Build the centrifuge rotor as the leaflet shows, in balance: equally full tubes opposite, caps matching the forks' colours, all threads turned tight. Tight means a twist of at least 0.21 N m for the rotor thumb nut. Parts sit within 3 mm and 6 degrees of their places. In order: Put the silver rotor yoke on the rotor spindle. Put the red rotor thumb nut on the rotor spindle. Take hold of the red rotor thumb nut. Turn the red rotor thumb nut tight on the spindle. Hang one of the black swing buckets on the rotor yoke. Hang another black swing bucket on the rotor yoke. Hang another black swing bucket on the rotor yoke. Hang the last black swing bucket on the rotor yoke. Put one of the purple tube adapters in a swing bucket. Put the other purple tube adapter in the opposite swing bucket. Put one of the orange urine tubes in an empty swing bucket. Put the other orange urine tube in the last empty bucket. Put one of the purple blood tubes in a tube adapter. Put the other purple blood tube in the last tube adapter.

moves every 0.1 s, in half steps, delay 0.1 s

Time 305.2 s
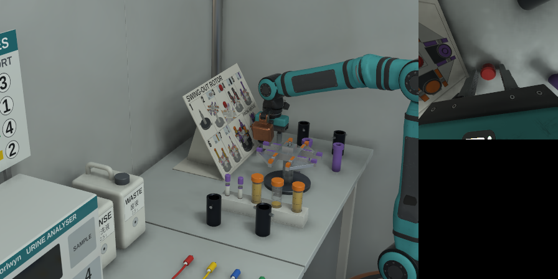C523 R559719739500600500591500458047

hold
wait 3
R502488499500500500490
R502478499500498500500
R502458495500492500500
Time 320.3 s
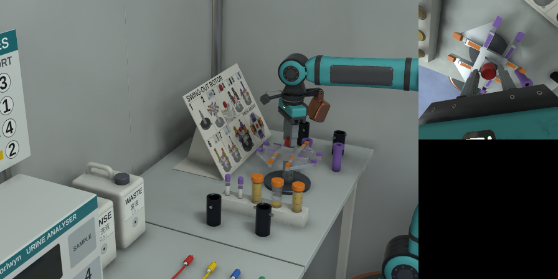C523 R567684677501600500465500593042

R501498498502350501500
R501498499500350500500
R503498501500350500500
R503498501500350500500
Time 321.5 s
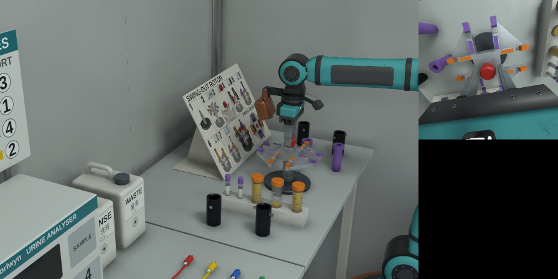C523 R567684676500600500470500405042

R502498500500350500500
R502498498500350500500
R503498499500350500500
R501498498500350500500
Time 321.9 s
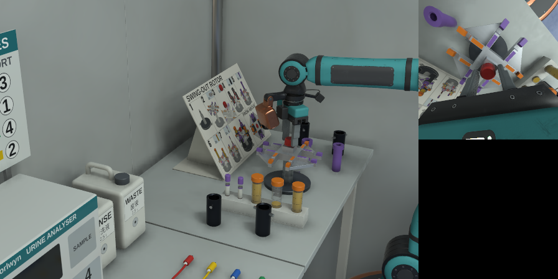C523 R567684677500600500550501414042

R501498499500350500500
R502498499500350500500
R502498499500350500500
R502498500500352500500
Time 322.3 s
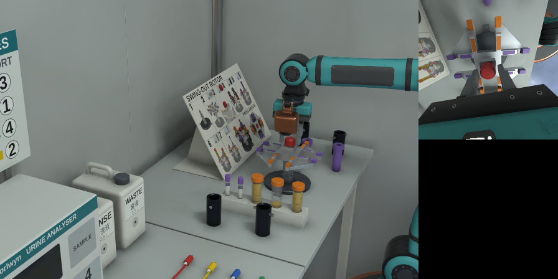C523 R567684676499600500598501479042

R502498500500352498500
R502498500500352498500
R500498500501374498495
R501498498500418500500
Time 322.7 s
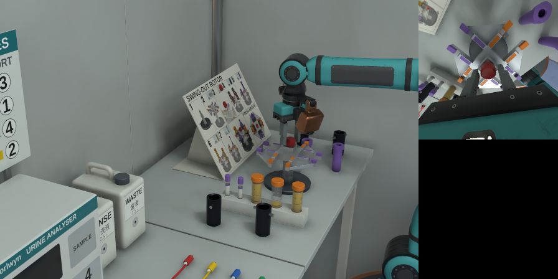C523 R567684677500600500582500557042

R501498499500472500483
R502500499500522500500
R500500497500554500500
R500500497500570500500
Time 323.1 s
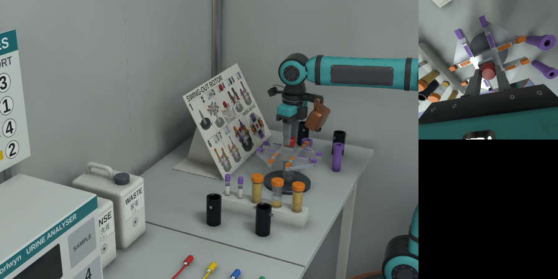C523 R567684677500600500559500581031

R501500499500588500500
R501500499500610500490
R501500498500632500500
R501500498500644500500
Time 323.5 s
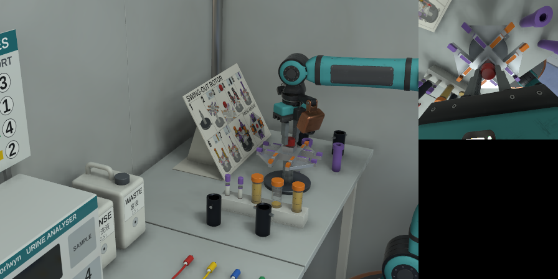C523 R567684677500600500589500546031

R501500498500650500500
R502500498500650500500
R502500498500650500500
R501500497500650500500
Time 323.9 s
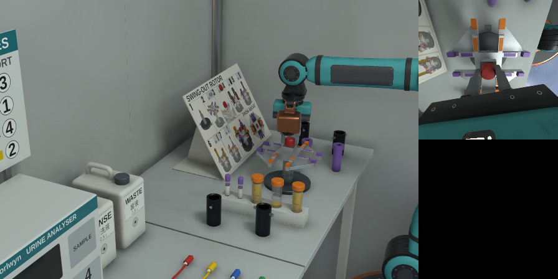C523 R567684677500600500595500467031

R501500497500650500500
R500500497500650500500
R501500498500650500500
R501500498500650500500
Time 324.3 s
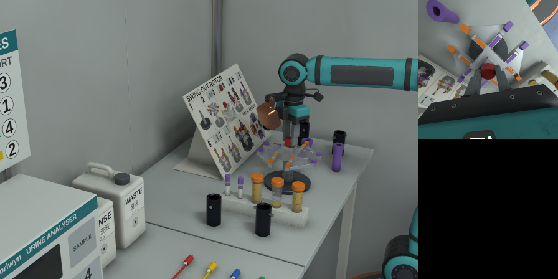C523 R567684677500600500540500408031

R500500498500650500500
R502500498500650500500
R502500498500650502500
R501500497501648502500
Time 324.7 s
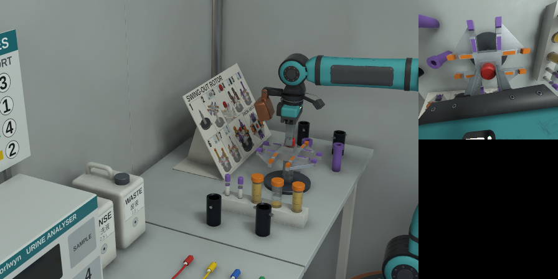C523 R567684677500600500459500409031

R500500497500648500500
R501500499500650500500
R501500498500650500500
R501500498500650500500
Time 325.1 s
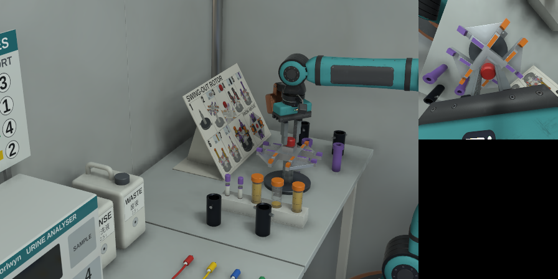C523 R567684677500600500405500468031

R502500498500650500500
R502500498500650500500
R501500498500650500500
R501500497500650500500
